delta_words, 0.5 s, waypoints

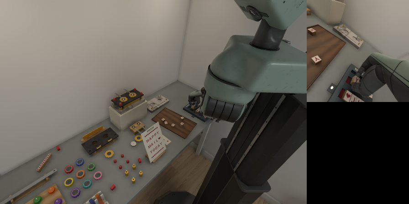R 385 866 1082, 8 99 -7, -71 11 70, 9, tips 20 36 148, 21 74 150, 8 54 75, -13 52 67. Base. Camera 931, 3 62 79, 100 -5 0

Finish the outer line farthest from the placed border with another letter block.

R left 2 down 16 away 2 tipaway 1 cw 1 tipright 1 close 9t502513497i502488497m500500500r500500500 B500500500
